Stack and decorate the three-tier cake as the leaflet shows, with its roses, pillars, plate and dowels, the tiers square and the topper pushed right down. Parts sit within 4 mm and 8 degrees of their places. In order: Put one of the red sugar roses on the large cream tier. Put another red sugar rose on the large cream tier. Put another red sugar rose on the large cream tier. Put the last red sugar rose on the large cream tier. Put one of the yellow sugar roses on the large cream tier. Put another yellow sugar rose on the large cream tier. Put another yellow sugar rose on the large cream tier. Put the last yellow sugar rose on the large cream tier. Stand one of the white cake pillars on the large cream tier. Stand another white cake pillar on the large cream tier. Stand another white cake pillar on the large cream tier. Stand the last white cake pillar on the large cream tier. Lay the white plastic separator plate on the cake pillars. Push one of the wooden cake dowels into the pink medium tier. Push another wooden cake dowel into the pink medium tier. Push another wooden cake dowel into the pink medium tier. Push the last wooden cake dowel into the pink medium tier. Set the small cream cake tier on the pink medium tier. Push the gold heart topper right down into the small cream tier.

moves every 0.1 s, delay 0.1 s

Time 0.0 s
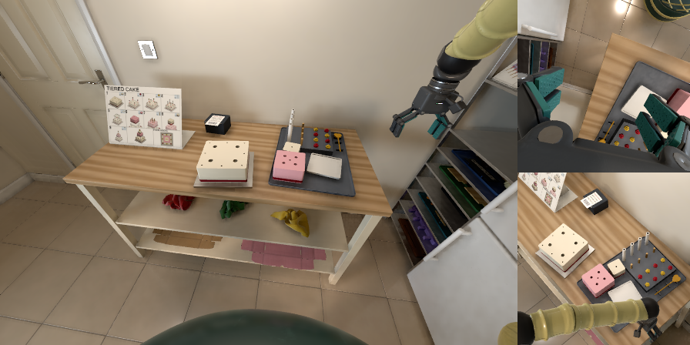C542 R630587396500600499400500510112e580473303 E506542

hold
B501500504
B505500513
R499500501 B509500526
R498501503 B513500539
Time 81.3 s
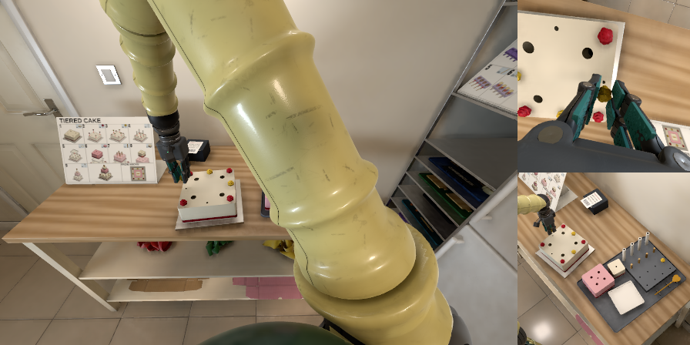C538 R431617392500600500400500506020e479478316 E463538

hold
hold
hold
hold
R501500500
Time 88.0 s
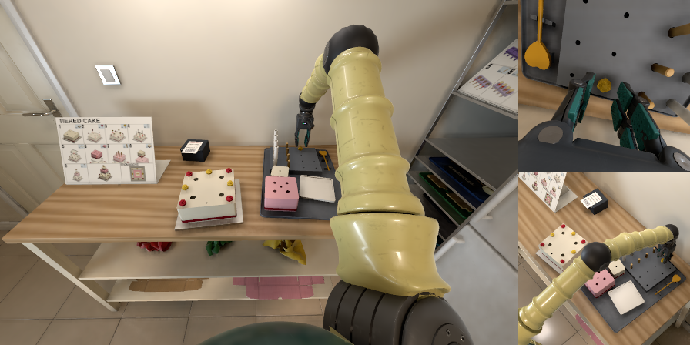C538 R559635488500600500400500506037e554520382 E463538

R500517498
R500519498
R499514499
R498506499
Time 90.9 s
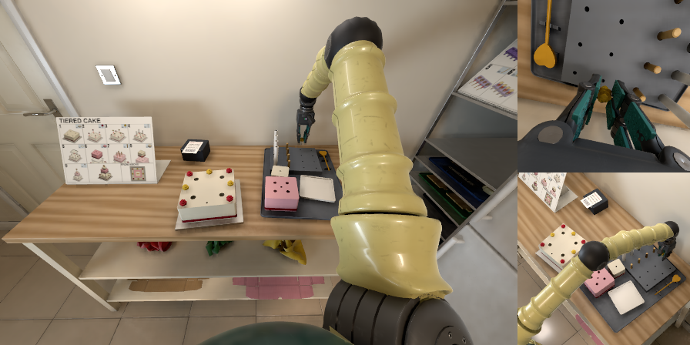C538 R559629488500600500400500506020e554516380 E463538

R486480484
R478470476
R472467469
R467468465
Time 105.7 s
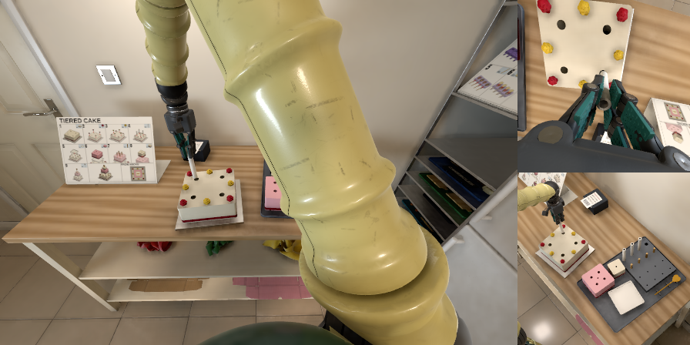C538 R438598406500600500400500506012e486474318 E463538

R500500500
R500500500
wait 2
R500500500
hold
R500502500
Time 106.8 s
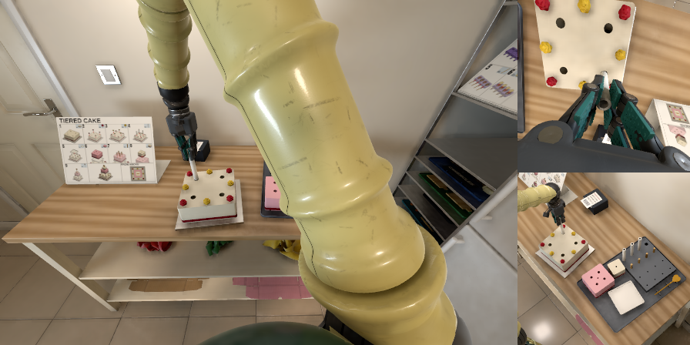C538 R438601406500600500400500506012e486475319 E463538

R500520499
R500526499
R500530500
R500529500
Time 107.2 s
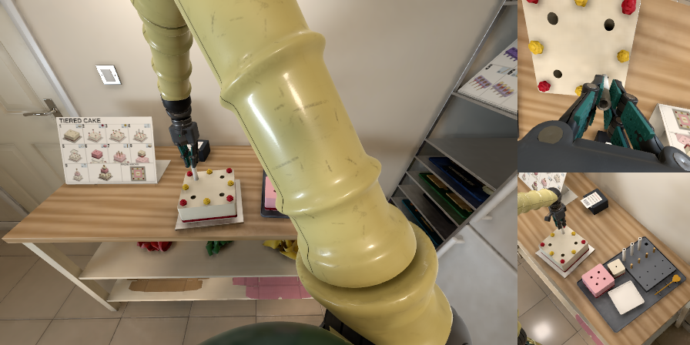C538 R438611406500600500400500506012e483478322 E463538

R500524500
R500515499500500500521
R500506499
hold
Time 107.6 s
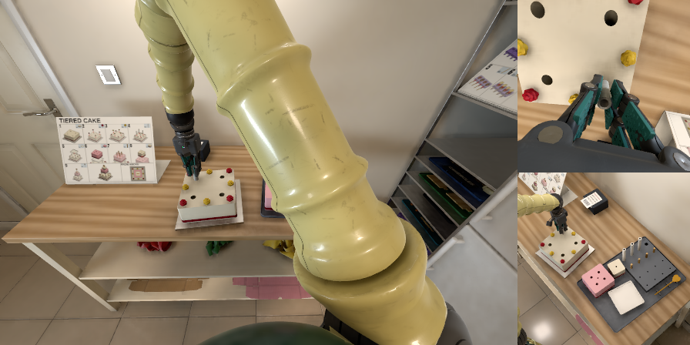C538 R438620406500600499400500506024e481482327 E463538

hold
hold
hold
R500486500
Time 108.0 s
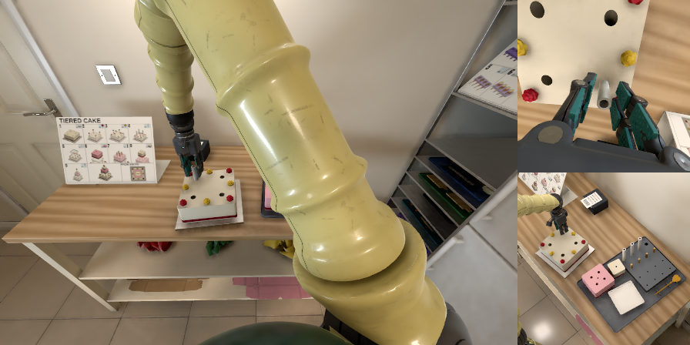C538 R438620406500600500400500506033e481482327 E463538

R501472500
R504465503
R510467507
R521472518
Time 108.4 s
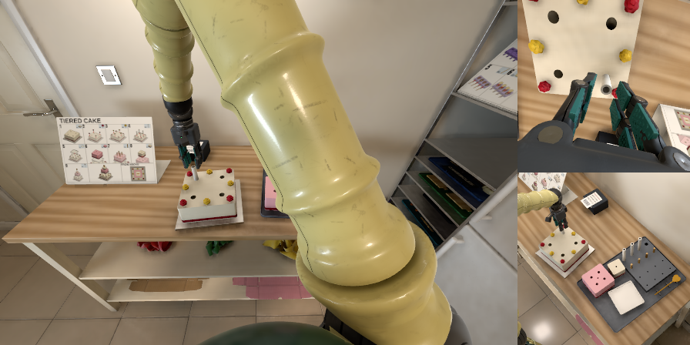C538 R439608407500600500400500506033e484479324 E463538

R533477527500500500503
R539483532
R542489534
R542494533
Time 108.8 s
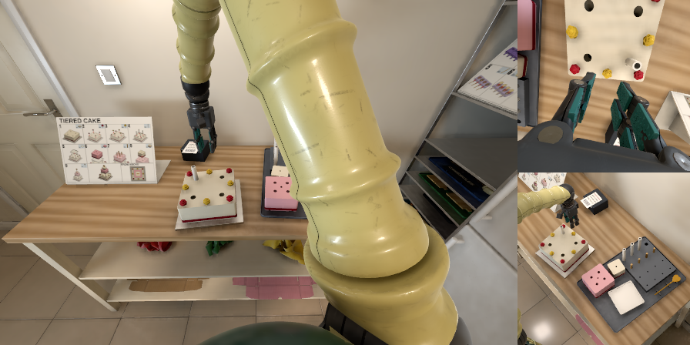C538 R454599419500600500400500506036e493475326 E463538

R542497534
R543499534
R543500535
R543501535
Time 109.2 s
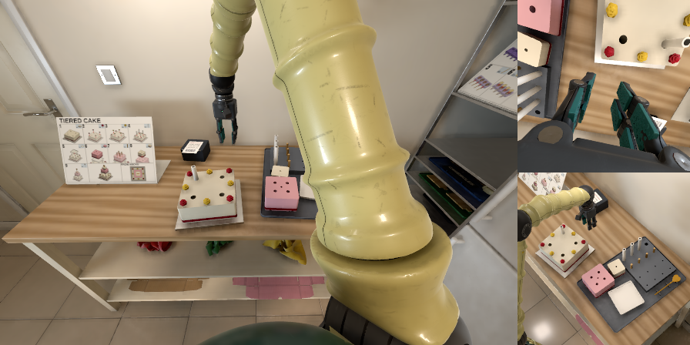C538 R473598435500600500400500506036e505476336 E463538

R542503534
R542505534
R542506534
R542506534
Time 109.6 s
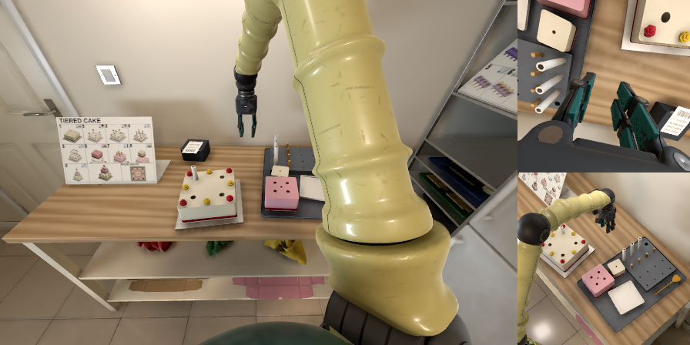C538 R492599450500600500400500506036e516481347 E463538

R542508534
R542509533
R541511533
R539514531
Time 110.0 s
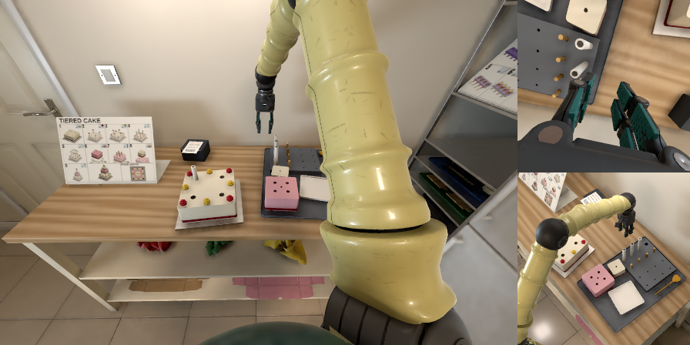C538 R511603465500600499400500506036e526489358 E463538

R535516528
R523516519
R512514510
R504507503
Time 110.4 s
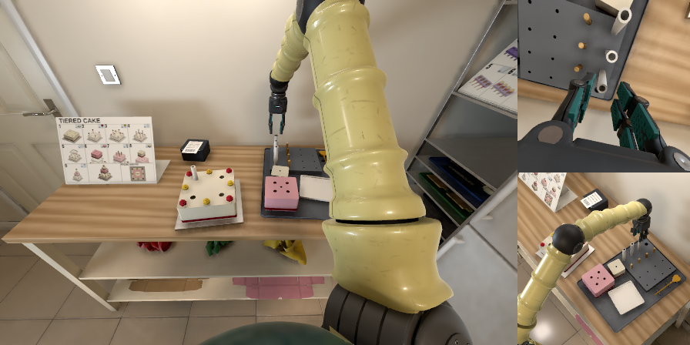C538 R524610476500600499400500506036e533498368 E463538

hold
hold
hold
R499500499
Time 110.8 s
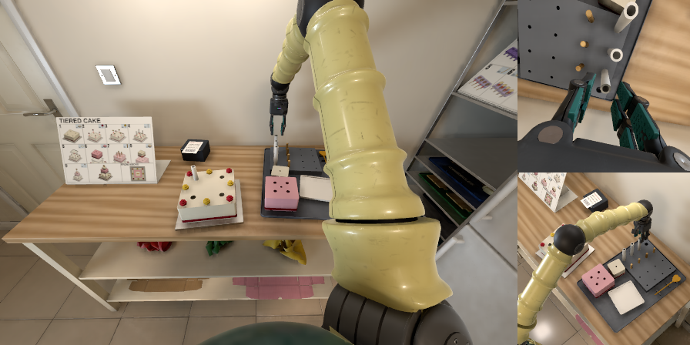C538 R524611476500600500400500506036e534499369 E463538

R498500499
R498499498
hold
hold
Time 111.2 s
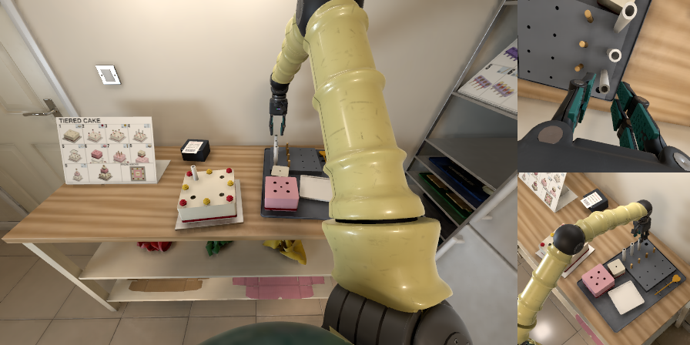C538 R524611476500600500400500506036e534499369 E463538

hold
R499512500
R499524500
R499527500
R500521500
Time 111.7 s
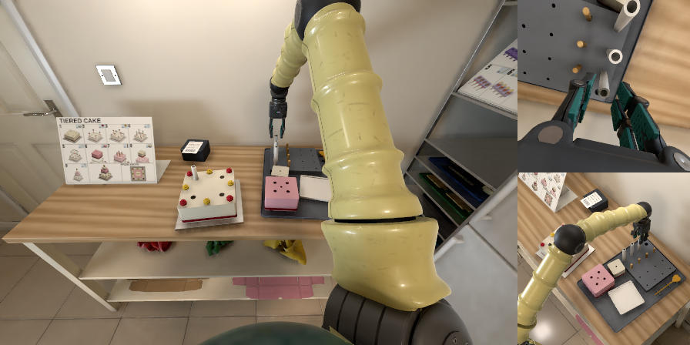C538 R524618476500600500400500507036e533503372 E463538

R500510499
hold
hold
R500499499500500500463
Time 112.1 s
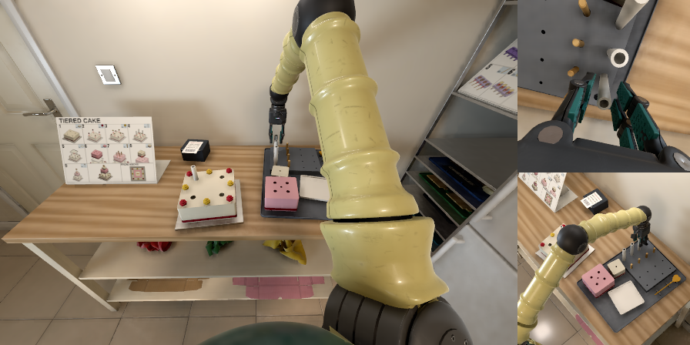C538 R524623476500600500400500506036e533504373 E463538

hold
hold
hold
R500498500
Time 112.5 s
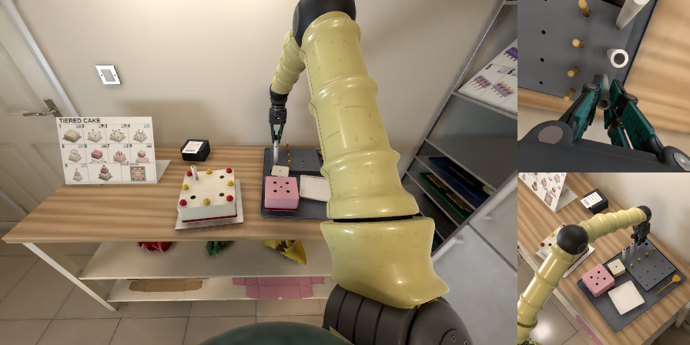C538 R524623476500600500400500506012e533504373 E463538

R500487500
R499474499
R499467499
R499469499
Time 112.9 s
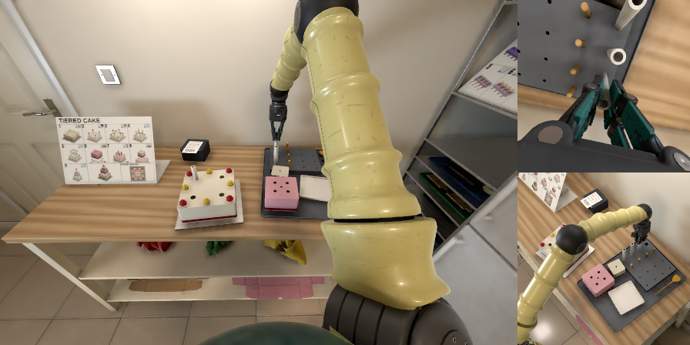C538 R524617476500600500400500506012e533501371 E463538

R499481499
hold
hold
hold
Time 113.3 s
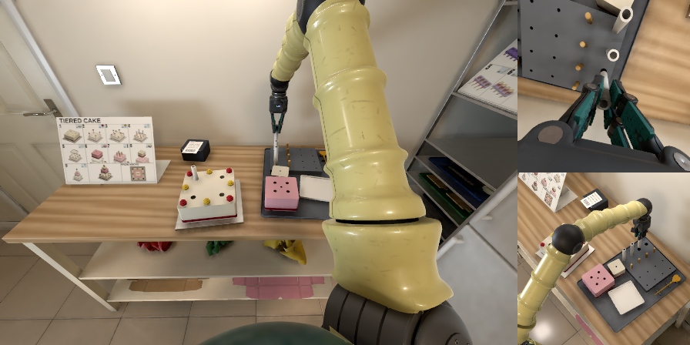C538 R524609476500600500400500506012e534498368 E463538

hold
hold
R500499500
hold
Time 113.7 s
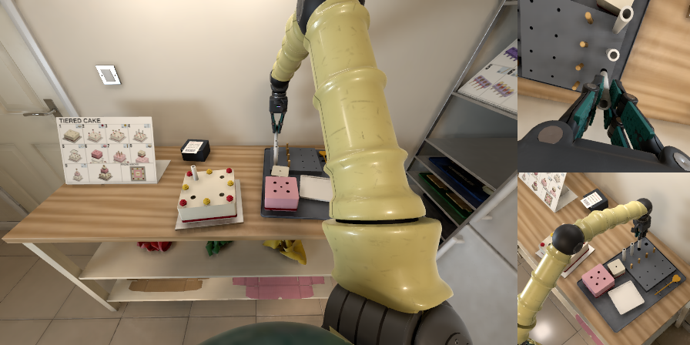C538 R524609476500600500400500506012e534498368 E463538

R500499499
hold
hold
R498486498
R496472495
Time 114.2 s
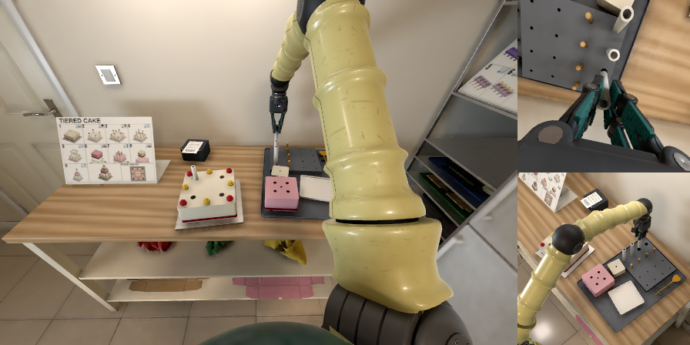C538 R524609476500600500400500506012e534498368 E463538

R488461487
R480459477
R473463470
R468472465
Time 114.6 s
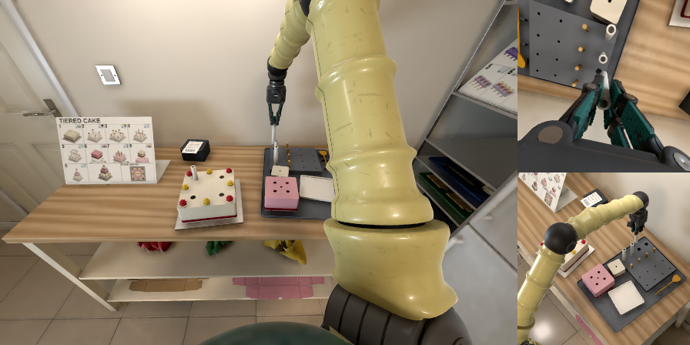C538 R519594471500600500400500506012e532489360 E463538

R466480462
R464486460
R463491459
R462495459
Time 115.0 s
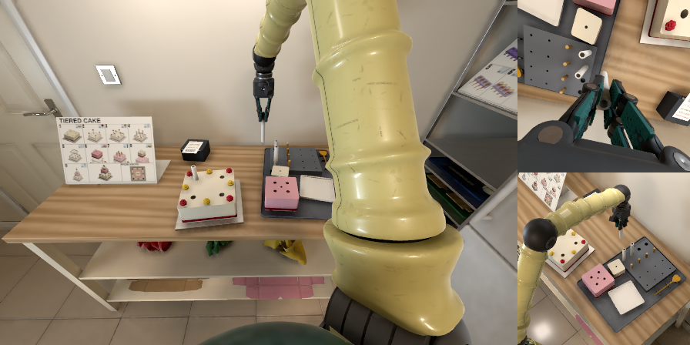C538 R505585455501600501400500506012e525478346 E463538

R462498459
R463501459
R463504459
R463507459
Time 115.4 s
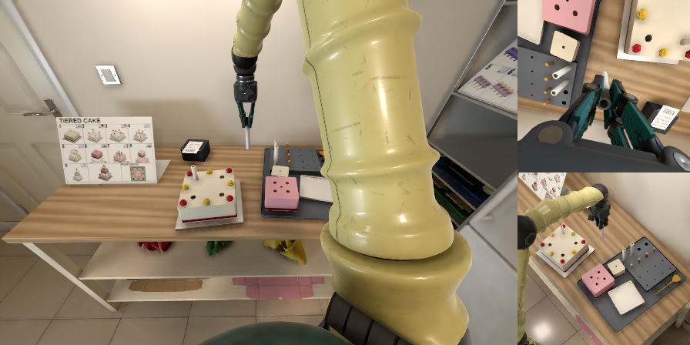C538 R488584437501600500400501506012e516471333 E463538

R463509459
R464512461
R468516464
R472519470
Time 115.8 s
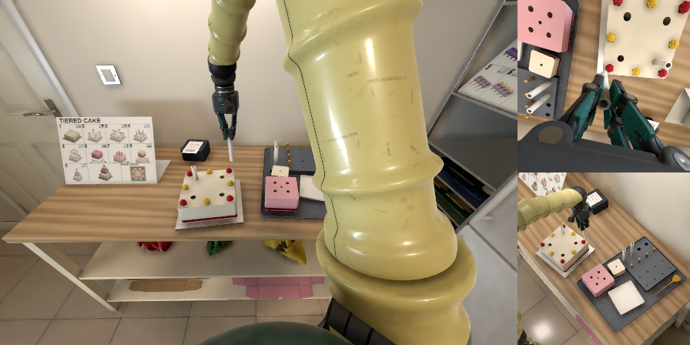C538 R472588419501600500400501506012e506468322 E463538

R483520481
R492519491
R498511498
hold
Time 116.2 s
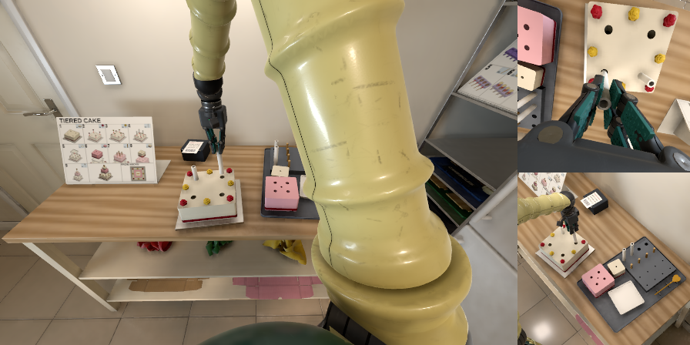C538 R464597410501600500400501506012e500469320 E463538

hold
hold
R500505500
R500510500
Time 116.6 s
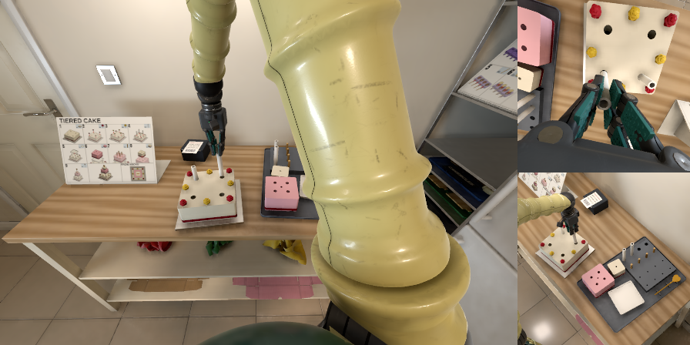C538 R464598410500600500400500506012e500469320 E463538

R500511500
R500511500
R500516500
R500522500
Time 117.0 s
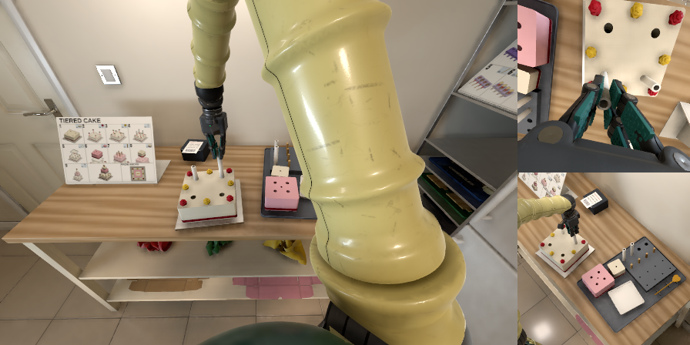C538 R464602410500600500400500506012e499470322 E463538

R500528500
R500531500
R500527499
R500520499500500500521
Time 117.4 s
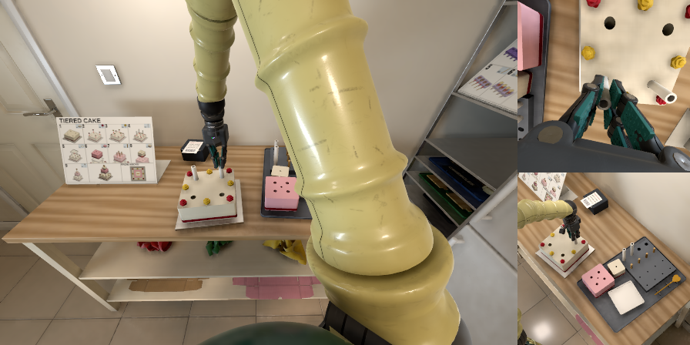C538 R464614410500600500400500506012e497475328 E463538

R500510499
hold
R500500500
hold
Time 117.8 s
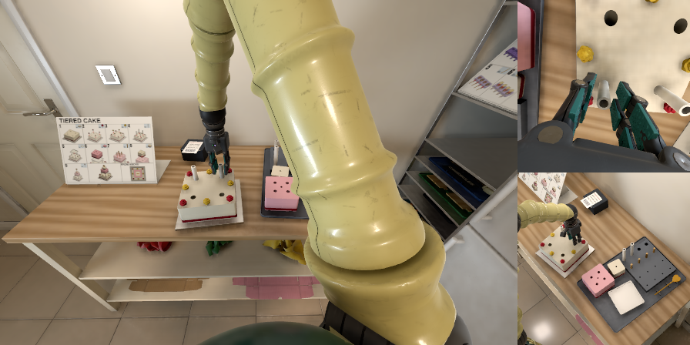C538 R464620410500600499400500506033e495477331 E463538

R500500500
hold
hold
R500487500
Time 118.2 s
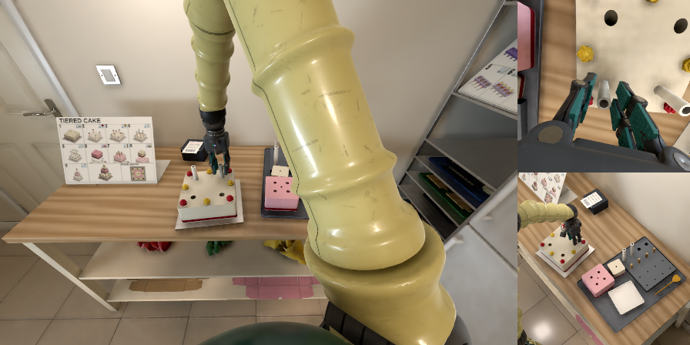C538 R464620410500600500400500506033e495477331 E463538

R500475500
R503469501
R507470505
R516474516
